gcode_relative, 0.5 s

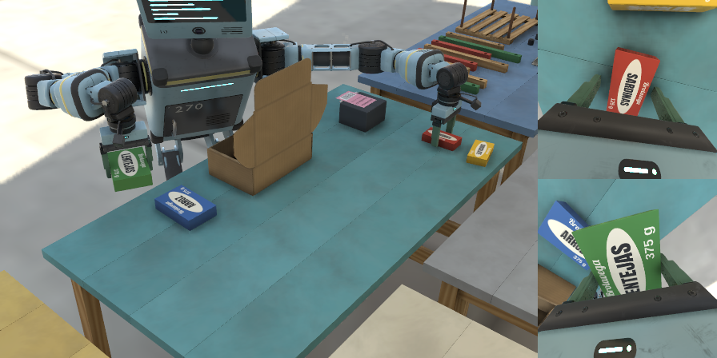R 565 -301 141, -1 0 -100, 0 -100 0, 95. L 503 681 21, -1 0 -100, 52 -86 -1, 88. Base. Camera 1971 -386 990, -80 26 -54, 32 95 -1

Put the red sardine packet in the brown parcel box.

T1 G91 G1 X0.0 Y0.0 Z0.0 A0.0 B0.0 C0.0 S84.9
T2 G91 G1 X0.0 Y0.1 Z-4.1 A0.5 B0.1 C0.0 S48.0
